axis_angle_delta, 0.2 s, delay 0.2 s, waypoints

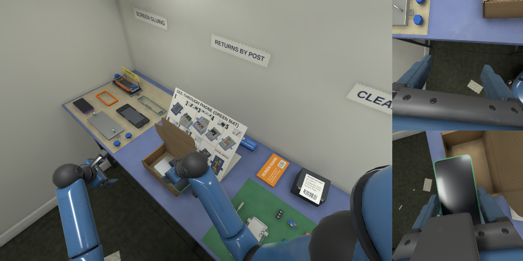R 477 -33 178, 45 26 -85, 51 -86 0, 74. L 580 235 129, 50 -18 -85, -80 -47 -37, 94. Base. Camera 106 -21 830, 64 -18 -75, -27 -96 0

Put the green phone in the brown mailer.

right position: 8.2 1.4 -6.0; rotation: 0.57 -0.44 0.69 0.5; gripper: 7.0
left position: 0.0 0.0 0.1
